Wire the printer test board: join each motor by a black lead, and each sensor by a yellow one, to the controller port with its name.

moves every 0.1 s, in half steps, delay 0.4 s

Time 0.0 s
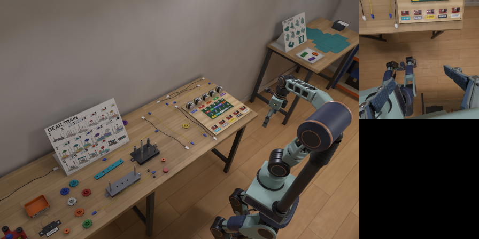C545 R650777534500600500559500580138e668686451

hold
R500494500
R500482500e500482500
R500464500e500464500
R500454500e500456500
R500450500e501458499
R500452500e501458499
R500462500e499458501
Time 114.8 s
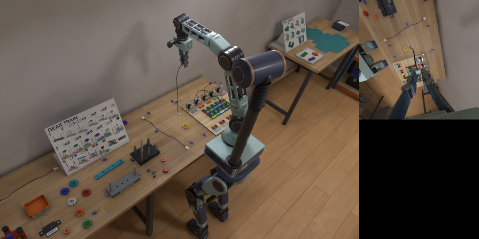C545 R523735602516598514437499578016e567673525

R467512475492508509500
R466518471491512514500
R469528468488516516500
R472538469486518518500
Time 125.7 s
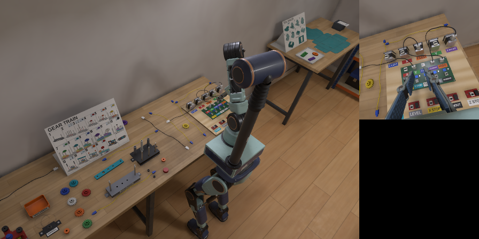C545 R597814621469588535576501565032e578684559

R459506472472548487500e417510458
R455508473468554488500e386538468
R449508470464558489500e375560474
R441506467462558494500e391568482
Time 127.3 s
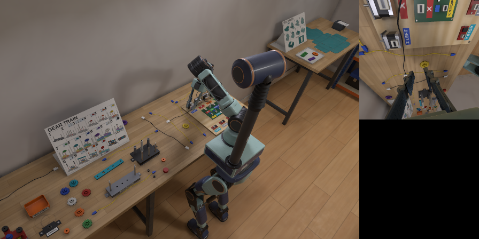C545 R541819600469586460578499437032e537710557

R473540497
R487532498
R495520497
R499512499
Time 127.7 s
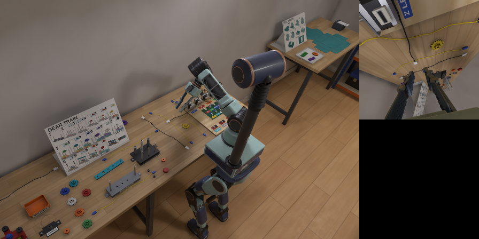C545 R523824598446572457561499421032e538717564

hold
hold
hold
hold
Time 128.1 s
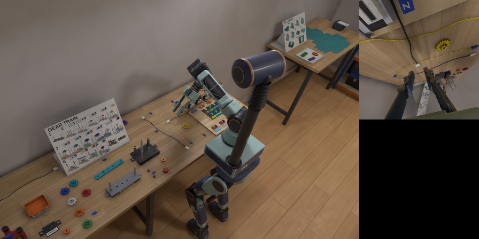C545 R521831598443571458560500420032e538721567

R492506497
R482516492499498501500e488516495
R468530483499494501500
R460538479500494500500
R462540478500496500500
R470538481500496500500
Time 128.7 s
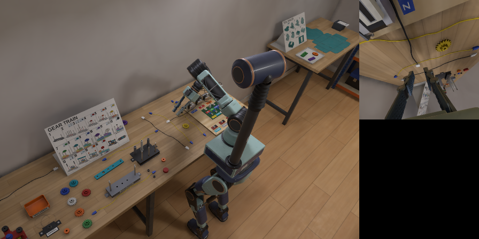C545 R520832597443571458560500420032e537723566

R480532486
R488524492
R495516494
R496510496
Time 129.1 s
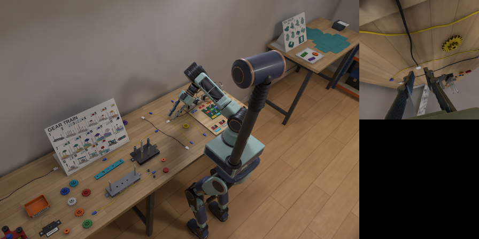C545 R513839593445570455563500422032e534727565

hold
R498510494499500499468
R499510493499500499500
hold
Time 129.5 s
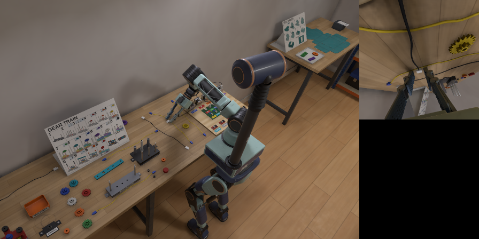C545 R510843592445570455564500423032e532730565

hold
hold
hold
hold
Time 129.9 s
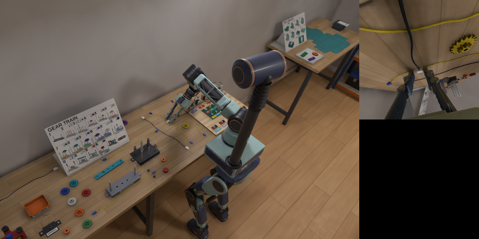C545 R510844592444570456563501422032e532730565

hold
hold
R503508495
hold
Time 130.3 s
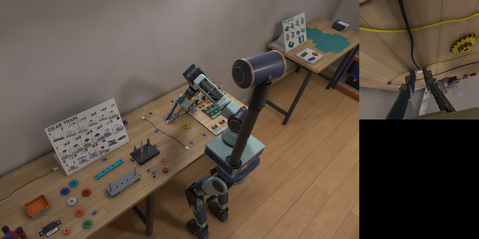C545 R509844592444570456563502422019e532730565

hold
R503498497499500499500
R504484502500500500500e498492494
R507466505501498499500
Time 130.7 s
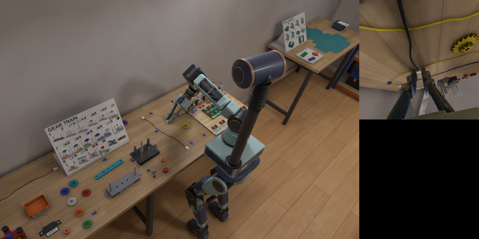C545 R509844592444570456563502422016e532730565

R514450509504494496500
R528436513511488488500
R543428515517478483500
R564430521522468480500e497450457
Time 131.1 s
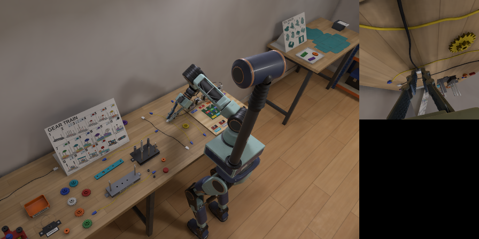C545 R510840592445570456564502423016e532727564

R585442526524460479500e498462464
R603458529522454483500e507472483
R619470531521452487500e513480496
R625476536522452489500e515482502
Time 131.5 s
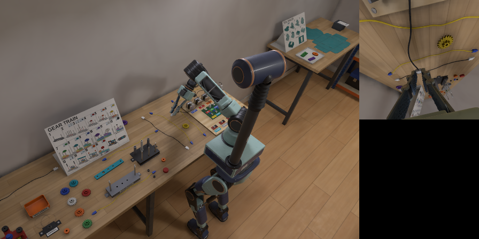C545 R517827595456579457572502431016e533718559

R628480539525450489500e516478499
R626482546532450491500e517470493
R620484551537450494500e521464487
R615484561543450497500e531456486
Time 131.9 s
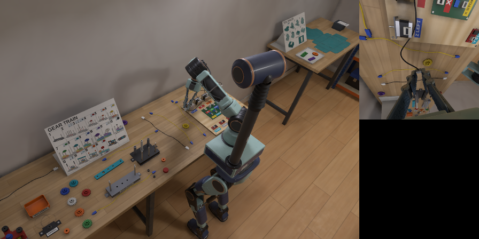C545 R543818602482591462593502462016e535710554

R611484570545450500500e544452493
R602484581547450504500e561448505
R591484587548452508500e580448517
R575486594549454513500
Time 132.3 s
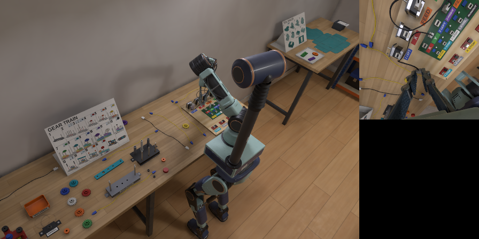C545 R566814610496598480600503495016e538705553

R561486596551458519500
R547488595554462524500
R534488590554466530500e615492551
R526494581548472530500
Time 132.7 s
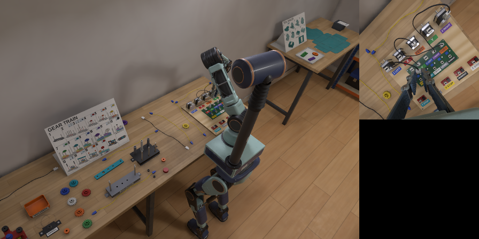C545 R589810629492598516593502535016e557692556

R517502570542476527500
R508516554530484522500
R502528538519490515500
R496540525509496508500
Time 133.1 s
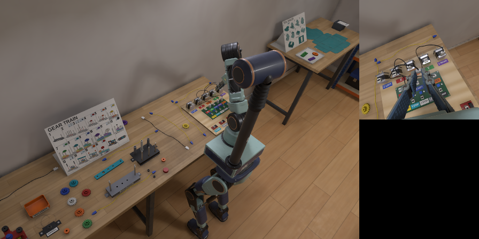C545 R597809647467584544581501559016e581690567

R492544515
R492542509
R493536507
R496526504
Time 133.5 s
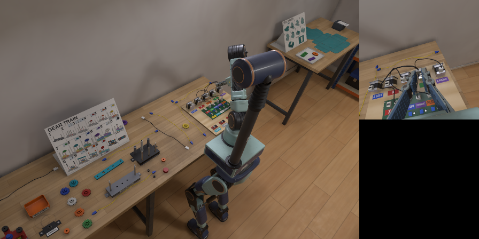C545 R598813656454572551575500566016e588697575

R497514503
R499506501
hold
hold
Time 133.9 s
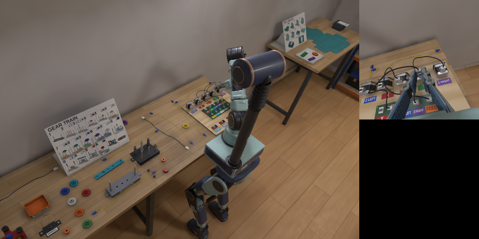C545 R597822658454572552575500566016e589703581

hold
hold
hold
hold
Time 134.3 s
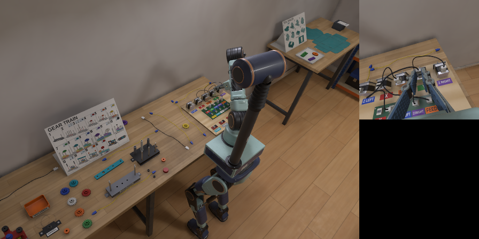C545 R597823658454572552575500566016e589705582

hold
hold
hold
hold
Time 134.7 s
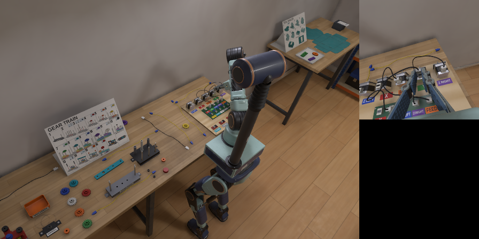C545 R597823658454572552575500566016e589705582

hold
hold
hold
hold
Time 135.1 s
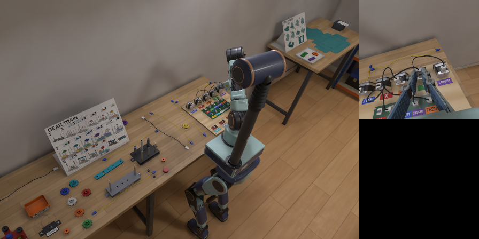C545 R597823658454572552575500566016e589705582

hold
hold
hold
hold
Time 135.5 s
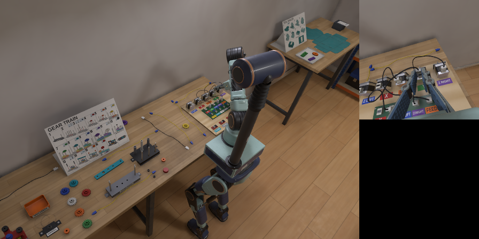C545 R597823658454572552575500566016e589705582

R501508499
R501514499501498499500
R501514499
R500510500
R500508500
R500508500
R501508499
R501510499499502499500
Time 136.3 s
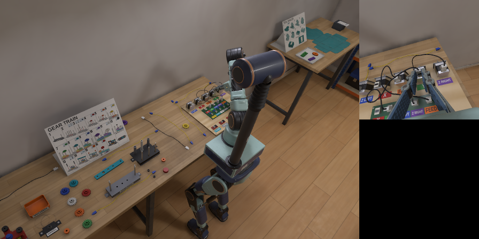C545 R597825658454572552574499567016e589706583

R500512500
R500516500
hold
hold
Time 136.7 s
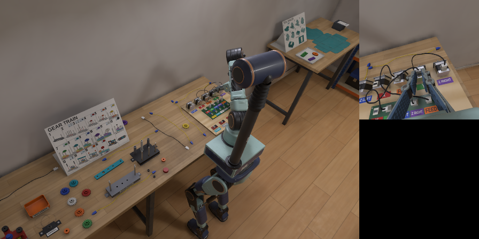C545 R597826658454572552574499567016e590707584

R500504500492500491500
R499492501490500485500
hold
R501496499
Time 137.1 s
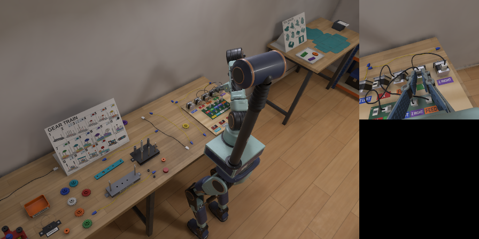C545 R597826658454571553575499566016e590707584

R501504499
R500506500
R499508501
R499510501
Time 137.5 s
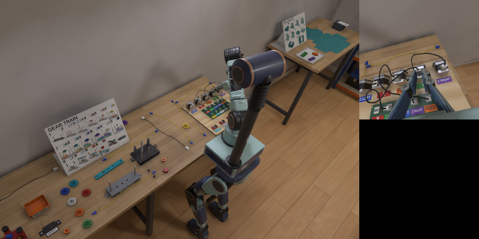C545 R596826658459576550575497567016e586705582

R499514501
R499516501
R499518501
hold
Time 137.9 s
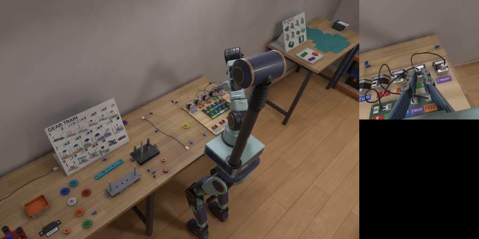C545 R597826658458576550575497566016e587705582

hold
R500522500
R500528500
R500534500
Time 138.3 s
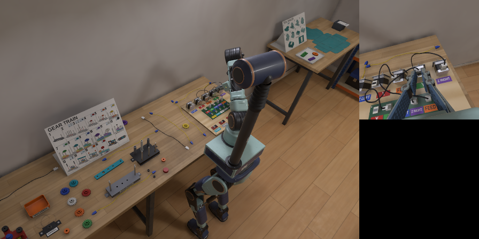C545 R597826658458575551574497567016e587706582

R500538500
hold
hold
R501510499
R500500497
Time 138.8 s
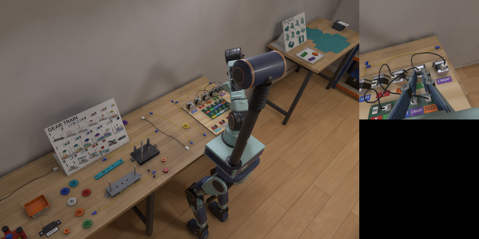C545 R597827658457574552574497567016e588706583

R500494497
R500490497
hold
hold
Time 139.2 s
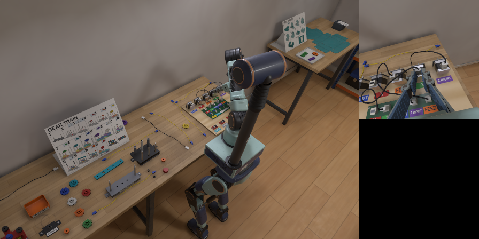C545 R597829658458575551575497566016e587707583

R501494499501500501510
R501500499
hold
hold
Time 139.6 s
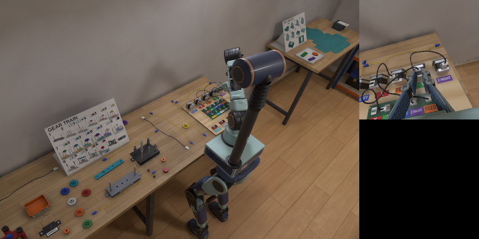C545 R597828658459577549575497566016e587706583

R502498496
R509492489
R520486480
R526480472500500500506
